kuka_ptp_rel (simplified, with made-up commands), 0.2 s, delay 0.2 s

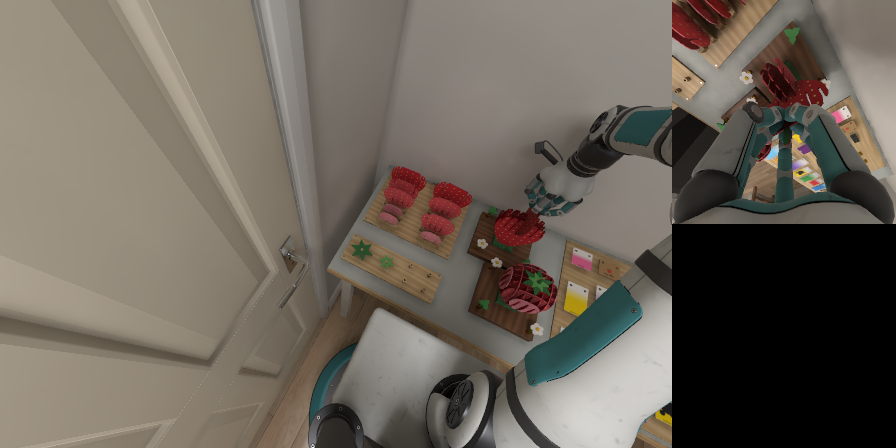R joints 4 26 99 -1 54 90, 608 -44 218, 2 -2 -100, -5 -100 2, 10, tips 0 -10 145, 10 -2 146, 7 12 146, -7 13 146, -9 -1 147. Torso joints 710. Base. Camera 1 219 831, 44 24 -87, 48 -88 0

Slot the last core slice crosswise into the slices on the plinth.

PTP_REL {A1 0.11, A2 0.02, A3 0.84, A4 0.08, A5 -1.40, A6 -0.15}
GRIP(0.0)
